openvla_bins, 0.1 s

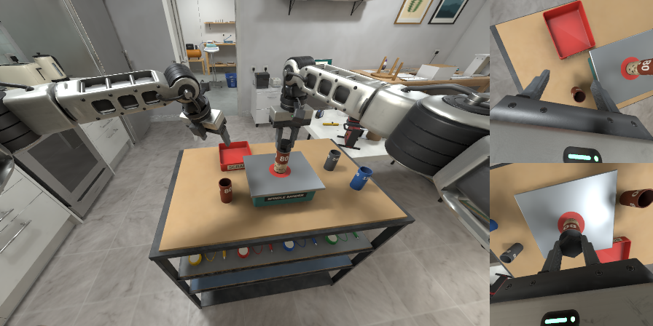R 129 -61 527, -1 77 64, -99 10 -13, 35. L -96 -78 530, 18 43 89, 92 26 -31, 79. Base. Head 11 40. Camera 513, 0 -77 -64

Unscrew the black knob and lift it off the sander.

128 128 128 128 128 128 58 128 128 128 128 128 128 184 128 128 128 128 128
